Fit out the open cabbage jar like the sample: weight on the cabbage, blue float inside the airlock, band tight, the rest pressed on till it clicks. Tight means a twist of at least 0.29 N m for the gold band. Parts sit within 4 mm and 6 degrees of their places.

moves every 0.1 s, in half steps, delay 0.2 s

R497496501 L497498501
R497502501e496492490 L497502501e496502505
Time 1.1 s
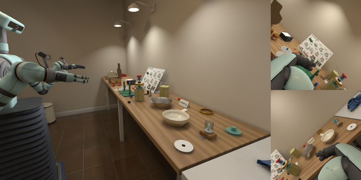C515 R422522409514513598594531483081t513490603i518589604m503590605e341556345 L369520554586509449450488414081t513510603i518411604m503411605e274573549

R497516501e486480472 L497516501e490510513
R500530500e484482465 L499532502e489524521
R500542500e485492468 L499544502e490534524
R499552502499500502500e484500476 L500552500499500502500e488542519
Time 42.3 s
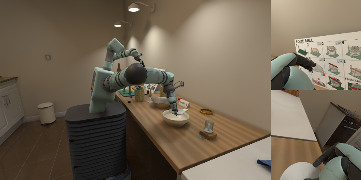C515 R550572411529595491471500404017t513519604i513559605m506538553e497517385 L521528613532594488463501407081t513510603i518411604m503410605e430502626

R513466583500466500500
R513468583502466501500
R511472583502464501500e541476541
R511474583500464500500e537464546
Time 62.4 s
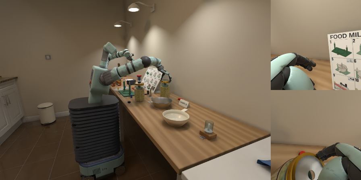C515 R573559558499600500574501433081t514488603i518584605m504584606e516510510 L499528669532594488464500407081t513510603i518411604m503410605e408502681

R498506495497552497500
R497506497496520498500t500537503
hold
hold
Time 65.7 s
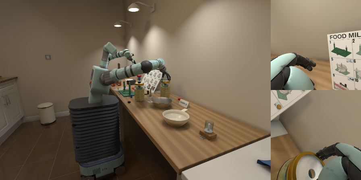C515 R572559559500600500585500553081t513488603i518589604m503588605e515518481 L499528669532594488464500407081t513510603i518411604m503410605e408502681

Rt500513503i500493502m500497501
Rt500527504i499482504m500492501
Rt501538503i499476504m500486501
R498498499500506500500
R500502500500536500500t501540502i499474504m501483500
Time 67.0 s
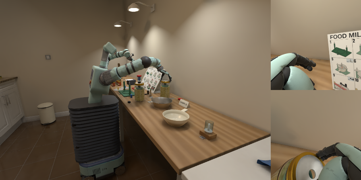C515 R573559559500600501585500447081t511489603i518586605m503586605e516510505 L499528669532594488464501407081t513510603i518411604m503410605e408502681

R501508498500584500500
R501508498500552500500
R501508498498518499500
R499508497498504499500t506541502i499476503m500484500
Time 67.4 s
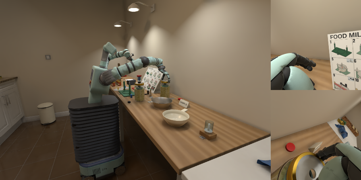C515 R573559558500600501543501410081t511490603i518587605m503586605e514511522 L499528669532594488464501407081t513510603i518411604m503410605e408502681

hold
Rt504531504i499482503m500488500
Rt500510503i500494502m501496501
Rt499499500i501500500m501500500
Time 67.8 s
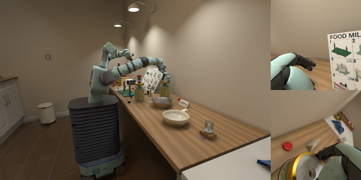C515 R573559558500600501542500409081t512490603i517587605m502586605e514511522 L499528669532594488464501407081t513510603i518411604m503410605e408502681

Rt499499499i500501500m501501500
R501506498t499498499m501502500
Rt500498499i500501500m500502500
Rt501495498i501505497m500506498
Rt502494497i501507496m500507497
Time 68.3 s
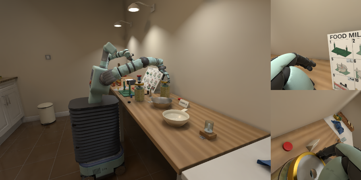C515 R573560558500600500542500409081t510487602i517590604m503589605e514511523 L499528669532594488464500407081t513510603i518411604m503410605e408502681

Rt502497498i501507495
Rt501500499i501507494
Rt499502500i500502497
Ri500499500
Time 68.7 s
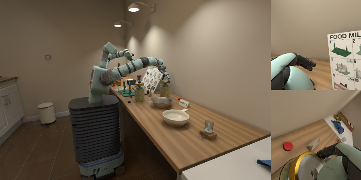C515 R573560559500600500542500409081t512482599i518596601m503595603e514511523 L499528669532594488464500407081t513510603i518411604m503410605e408502681

R497498497500492500500
R497494497500454500500t501500500i500498502e511502453
R496490498500412500500
R495492496502392501500
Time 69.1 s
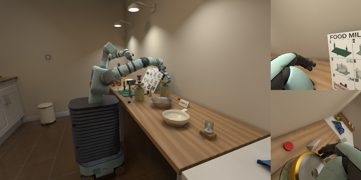C515 R573561559500600499548499412081t511484600i518596600m503596602e515511517 L499528669532594488464500407081t513510603i518411604m503410605e408502681

R494494498502388501500
R496496498502388501500
R496498498502388501500
R496498498502388501500
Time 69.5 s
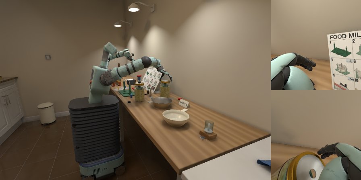C515 R572560559500600499597500474081t512484600i518595601m503596602e516512494 L499527669532594488464501407081t513510603i518411604m503410605e408502681

R498498499502396501500t500502501i500498501m500496501
R499496497503436499500t500504503i500495503m500494503
hold
R498498499t500504503i500495503m500495502
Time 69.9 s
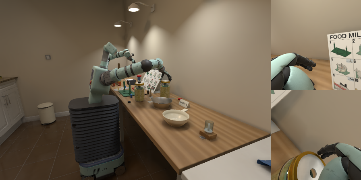C515 R572560559500600500587500550081t512484600i518594601m503594603e515518482 L499528669532594488464500407081t513510603i518411604m503410605e408502681

Rt500506502i500495502m500495500
Rt500506502i500495502m500495500
Rt501500500i500499500m500495500
Rt501512503i499493502m500496501
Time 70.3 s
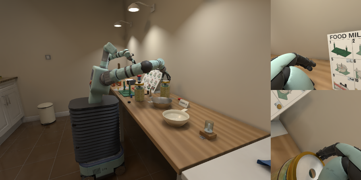C515 R572559559500600500585500553081t512488603i518589604m503588605e515518481 L499528669532594488464500407081t513510603i518411604m503410605e408502681

Rt501526504i499484504m500492501
Rt501538503i499477504m500488501
R499500497500506500500
R501506498499538502500t501541502i499474503m501484500
R501514498499570502500
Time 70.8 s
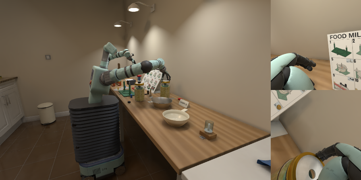C515 R572559559501600501586499551081t512490603i518587605m503586605e515518481 L499528669532594488464501407081t513510603i518411604m503410605e408502681

R503518497499586502500t502542502i499476503
R503522497499592502500
R503524497497592501500t503542503i498475503
R503524497497590503500
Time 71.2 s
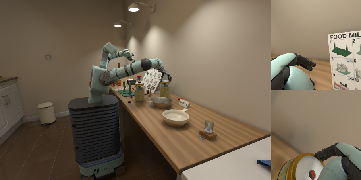C515 R573559559501600501600499494081t510489603i519586605m504585605e516513492 L498527669533594488464501407081t513510603i518411604m503410605e408502681

R504524495498590504500
R502524496499592502500
R502524496499592502500
R501524498498584504500
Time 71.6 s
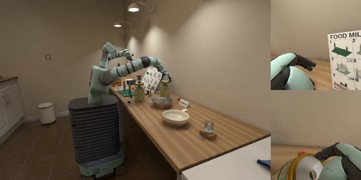C515 R573560558501600501574500433081t509487602i519585605m503584605e516510510 L498528669533594488464501407081t513510603i518411604m503410605e408502681

R500522500499552502500
R498522499499520502500t507542504
hold
Rt510542504
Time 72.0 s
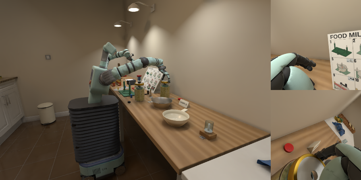C515 R574560558502600500543499410081t502488601i520585606m505585605e514512523 L499528669532594488464500407081t513510603i518411604m503410605e409502681

hold
R496512498501500503500
R494504498t507531505i497482503m499489500
R494504498501500503500t502510503i499494501m500496500
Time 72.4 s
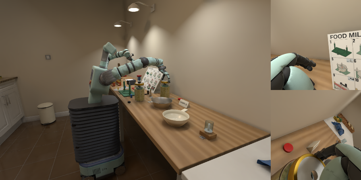C515 R574560558501600499544499410081t503489602i520585606m505585605e514511523 L499528669532594488464500407081t513510603i518411604m503410605e408502681

Rt499499500i500501500m500501500
Rt499499499i500502499
Rt499498499i500502499m500502500
R494502498t500498498i500502499m500502500
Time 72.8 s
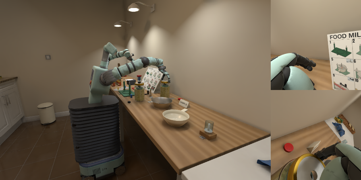C515 R573560558501600499544499410081t503487601i521587605m505587605e514511522 L499528669532594488464501407081t513510603i518411604m503410605e408502681

Rt502495497i499506497m500507498
Rt506496499i497509496m499508497
Rt506498500i496509494
Rt505500501i496508493
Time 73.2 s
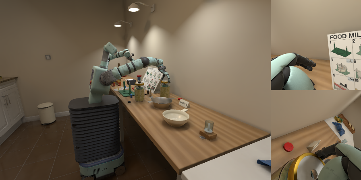C515 R573560558500600499544499410081t504483599i521590604m505592604e514511522 L499528669532594488464501407081t513510603i518411604m503410605e408502681

Ri498503497m499501499
Rt502501501i500501500
Ri501499502
Rt503500500i501498502
